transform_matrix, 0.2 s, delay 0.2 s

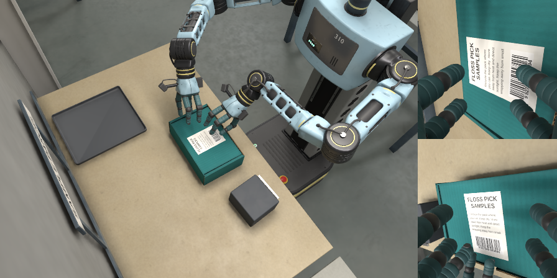R 584 -97 156, 24 54 -80, -13 -80 -58, 66, tips 18 -38 131, 19 45 131, -19 45 131, -19 -38 131. L 526 -28 125, 70 -5 -71, -71 4 -70, 44, tips 18 33 132, 19 -28 132, -19 -28 132, -19 30 132. Base. Camera 922 434 1133, -31 -38 -87, -83 56 5
right matrix: 0.961 -0.130 0.243 0.584 -0.246 -0.802 0.545 -0.097 0.124 -0.583 -0.803 0.156; gripper: 0.066; thumb: 0.018 -0.038 0.131; index: 0.019 0.045 0.131; middle: -0.019 0.045 0.131; ring: -0.019 -0.038 0.131
left matrix: -0.066 -0.713 0.698 0.526 -0.998 0.040 -0.053 -0.028 0.010 -0.700 -0.714 0.125; gripper: 0.044; thumb: 0.018 0.033 0.132; index: 0.019 -0.028 0.132; middle: -0.019 -0.028 0.132; ring: -0.019 0.030 0.132
base: 0.000 0.000 0.000

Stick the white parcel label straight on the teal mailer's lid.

right matrix: 0.822 -0.242 0.516 0.576 -0.483 -0.776 0.406 -0.203 0.302 -0.583 -0.755 0.175; gripper: 0.060; index: 0.019 0.039 0.131; middle: -0.019 0.039 0.131
left matrix: -0.311 -0.760 0.570 0.524 -0.937 0.145 -0.317 0.059 0.158 -0.633 -0.758 0.162; gripper: 0.060; thumb: 0.018 0.039 0.131; index: 0.019 -0.038 0.131; middle: -0.019 -0.038 0.131; ring: -0.019 0.039 0.131
